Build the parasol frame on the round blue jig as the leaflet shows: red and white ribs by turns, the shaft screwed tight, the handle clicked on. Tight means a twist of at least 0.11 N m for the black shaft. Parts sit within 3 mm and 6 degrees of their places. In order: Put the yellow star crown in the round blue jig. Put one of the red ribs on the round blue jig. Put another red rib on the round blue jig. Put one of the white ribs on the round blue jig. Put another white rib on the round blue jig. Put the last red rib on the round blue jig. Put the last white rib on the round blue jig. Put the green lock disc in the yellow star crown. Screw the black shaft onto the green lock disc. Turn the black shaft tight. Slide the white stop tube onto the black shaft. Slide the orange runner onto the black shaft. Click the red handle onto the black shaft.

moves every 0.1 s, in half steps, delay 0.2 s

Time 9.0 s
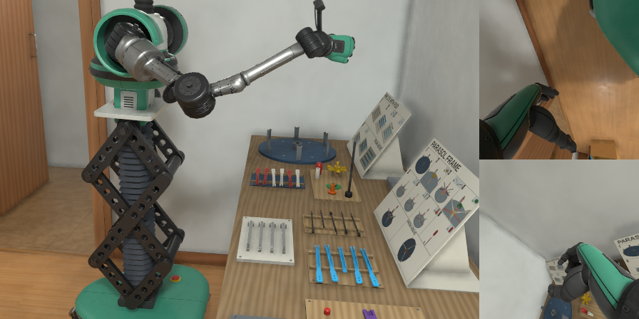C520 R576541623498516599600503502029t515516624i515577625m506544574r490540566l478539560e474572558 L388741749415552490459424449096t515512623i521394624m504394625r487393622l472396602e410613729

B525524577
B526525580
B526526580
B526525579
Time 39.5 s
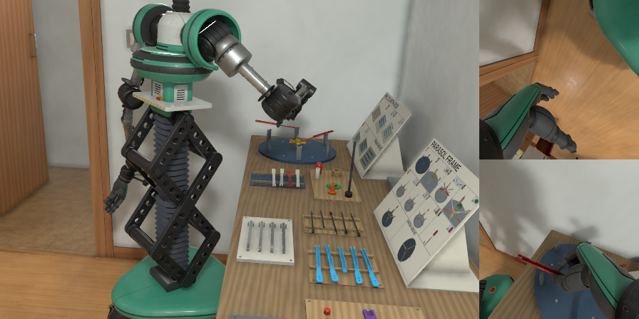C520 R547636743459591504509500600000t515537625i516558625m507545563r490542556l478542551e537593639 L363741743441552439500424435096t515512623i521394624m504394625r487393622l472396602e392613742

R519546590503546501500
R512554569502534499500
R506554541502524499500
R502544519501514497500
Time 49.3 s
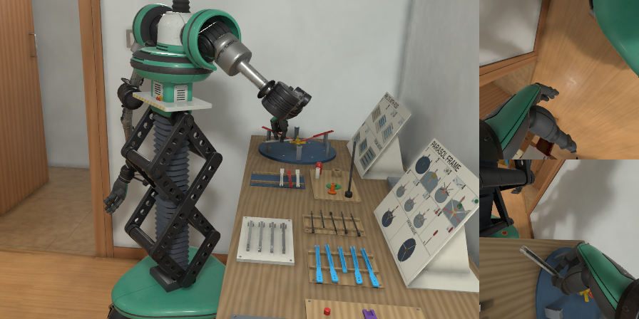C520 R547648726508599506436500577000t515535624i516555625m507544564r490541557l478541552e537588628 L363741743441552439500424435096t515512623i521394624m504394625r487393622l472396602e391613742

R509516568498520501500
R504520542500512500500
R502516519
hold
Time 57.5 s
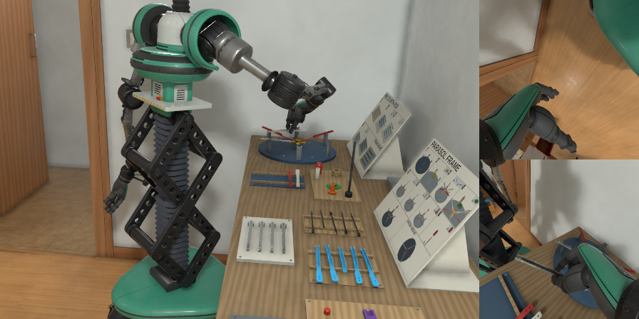C520 R555631707469594487464501593000t515536624i516556626m507544563r490541556l478541551e540578620 L362741743441552439500424435096t515512623i521394624m504394625r487393622l472396602e392613742

R516490569503560501500
R516494568503560501500
R516498568503560503500
R515500570503560503500
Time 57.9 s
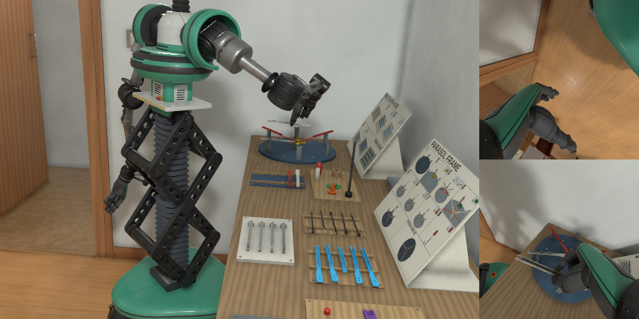C520 R558628722464593502508501600000t515536624i516556626m507545563r490543556l478542551e540579622 L363741743441552439500424435096t515512623i521394624m504394625r487393622l472396602e392613742

R515502570503560501500
R515504572503560501500
R514508573503560501500
R514512575503562501500
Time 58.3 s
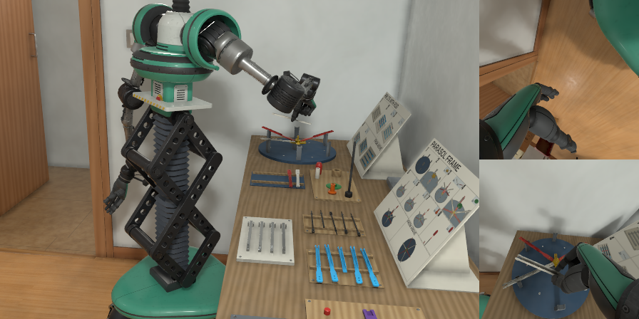C520 R562628738466592519550501587000t515536624i516556626m507545563r490543556l478542551e540583627 L363741743441552439500424435096t515512623i521394624m504394625r487393622l472396602e392613742

R515516577502562499500
R515522581502560499500
R514530584502560499500
R515540586501562497500e464534613
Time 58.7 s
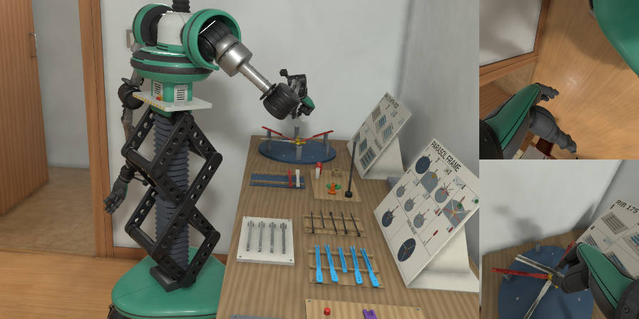C520 R566630754475591534582501557000t515536624i516556626m507545563r490543556l478542551e538592640 L363741743441552439500424435096t515512623i521394624m504394625r487393622l472396602e392613742

R514550584501560497500
R511562572503552497500
R507570554501544497500
R503564531500530496500
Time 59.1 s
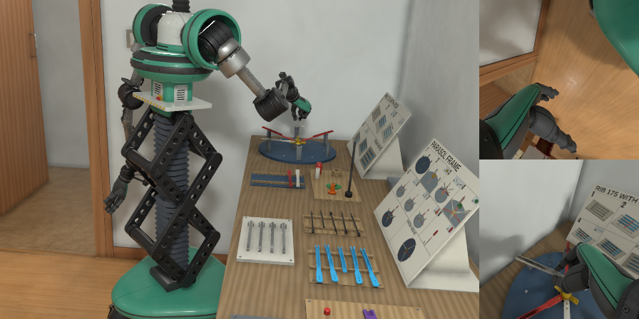C520 R570638772491590543599502516000t515536624i516556626m507545563r490543556l478542551e531599664 L363741743441552439500424435096t515512623i521394624m504394625r487393622l472396602e392613742

R500548515500518496500
R499528503499510498500
R498510501
hold
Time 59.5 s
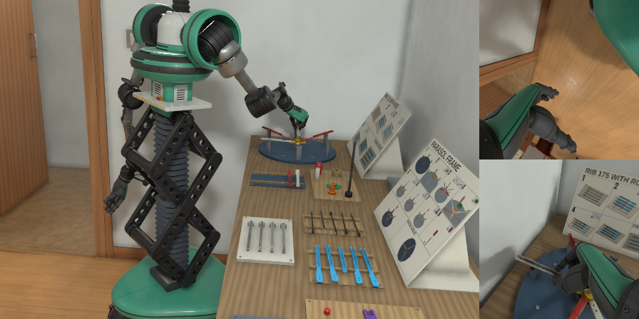C520 R572651780503589545600501493000t515536624i516556626m507545563r490543556l478542551e523600678 L362741743441552439500424435096t515512623i521394624m504394625r487393622l472396602e392613742

hold
hold
hold
R500504500501502502500
R500508500502504504500
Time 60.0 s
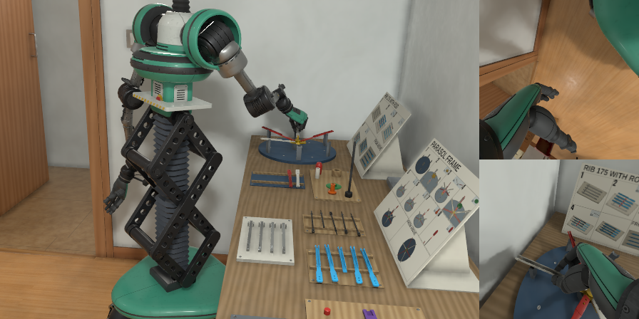C520 R572652781504590544600500491000t515536624i516556626m507545563r490543556l478542551e522600679 L362741743441552439500424435096t515512623i521394624m504394625r487393622l472396602e392613742

R500508500
R500508500
R500508500
R500506500
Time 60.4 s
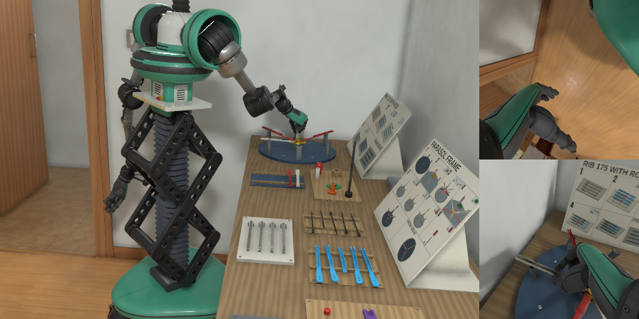C520 R572653781503589545599502489000t515536624i516556626m507545563r490543556l478542551e522600680 L363741743441552439500424435096t515512623i521394624m504394625r487393622l472396602e392613742

R500506500
hold
R500502500
hold
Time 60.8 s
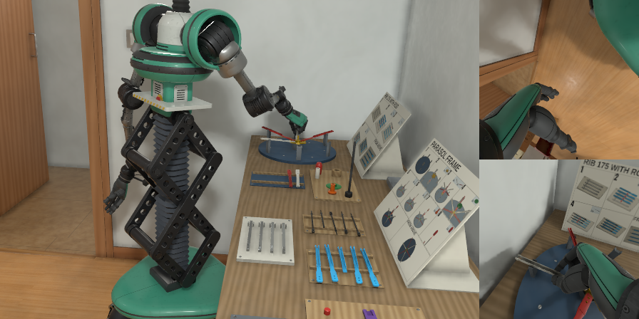C520 R572655781503589545599502489000t515536624i516556626m507545563r490543556l478542551e522601680 L363741743441552439500424435096t515512623i521394624m504394625r487393622l472396602e392613742

hold
Rt500506498i501494498
Rt500502499i500498499
Rt500499500i500501500
R500500500t500499500i500501500
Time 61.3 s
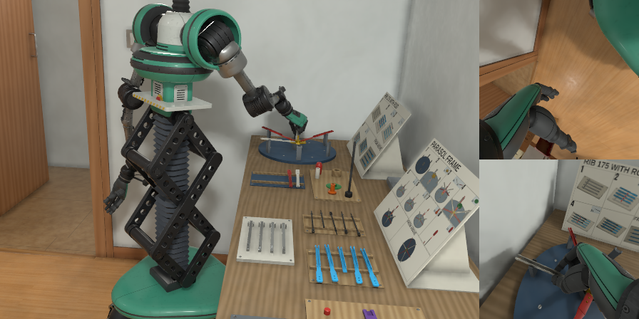C520 R572655781503589545599502489000t515536624i516556626m507545563r490543556l478542551e521601680 L363741743441552439500424435096t515512623i521394624m504394625r487393622l472396602e392613742

Rt500498500i500502500
Rt500498500i499502500
Rt500496500i499505500m500500502r500499501l500499501
Rt500497500m500501504r500497503
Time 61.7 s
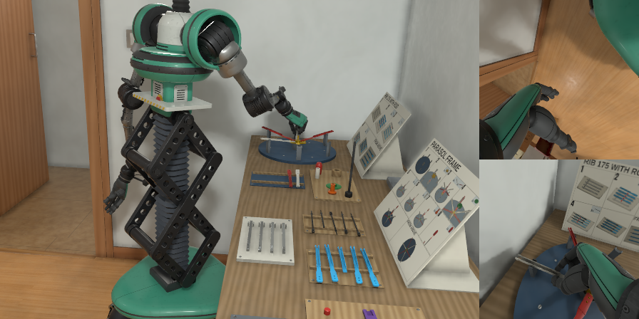C520 R572655781503589545599502489003t515534624i516558626m507545563r490543556l478542551e521601680 L363741743441552439500424435096t515512623i521394624m504394625r487393622l472396602e392613742

Rm500499505r500498506l501498505
Rm500498507l501499503
R500498500r500500503l501499506
R500488500m499501503r500500502
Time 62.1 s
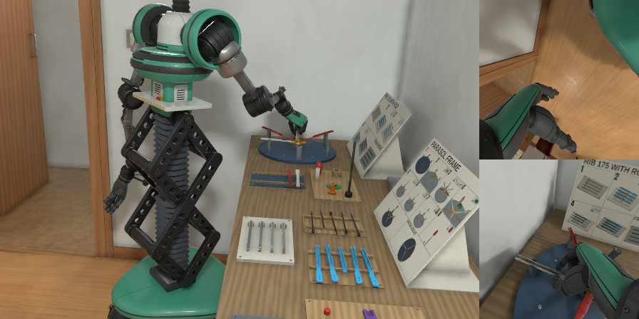C520 R572655781503589545599502489009t515530624i515563626m507545567r490540560l478540554e521601680 L363741743441552439500424435096t515512623i521394624m504394625r487393622l472396602e392613742

R499476498m499500502r500500502l500499504
R499464489m500500502r500500502
R496458473498500501500m500499503r500500502e517504466
R491462442m500500502r500500502e519512436
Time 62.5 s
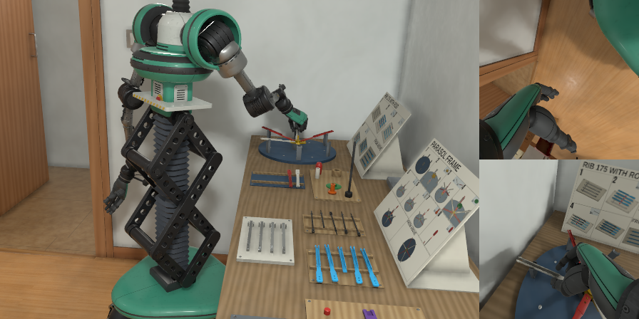C520 R572652781503589545599502489008t515530624i515563626m506544572r490540563l478539559e522601680 L363741743441552439500424435096t515512623i521394624m504394625r487393622l472396602e392613742

R486470412496498502500
R483476391496498500500r500500501
R481482381494498501500
R480488379494498501500
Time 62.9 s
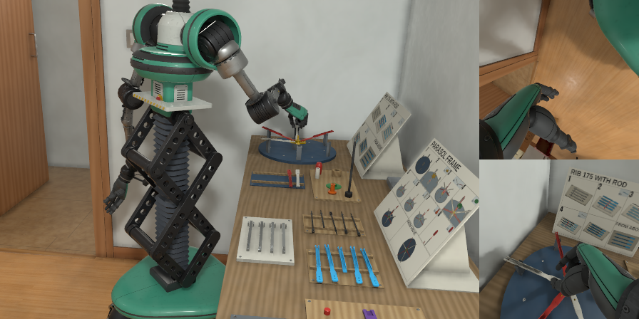C520 R570644766503590543599502490008t515530624i515563626m506544574r490540566l478539559e525603667 L362741743441552439500424435096t515512623i521394624m504394625r487393622l472396602e392613742

R480492379494498501500e503490382
R479498378492498502500e503476382
R481500377492498502500
R482502379492496502500
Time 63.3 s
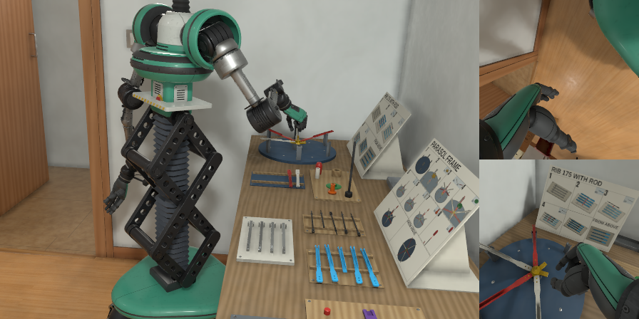C520 R565642741503592540600501491008t515530624i515563626m506544574r490540566l478539559e525604642 L363741743441552439500424435096t515512623i521394624m504394625r487393622l472396602e392613742

R480504379492496502500
R480508379492498502500
R480512379494498501500e499406397
R480518379494498501500e506386407
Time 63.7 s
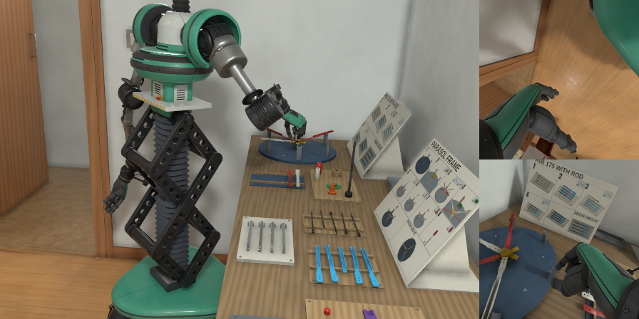C520 R561642715501594535600501493008t515530624i515563626m506544574r490540566l478539559e524595617 L362741743441552439500424435096t515512623i521394624m504394625r487393622l472396602e392613743

R480522379494498501500
R482530383494498501500
R483538391494498501500
R485546410495500502500
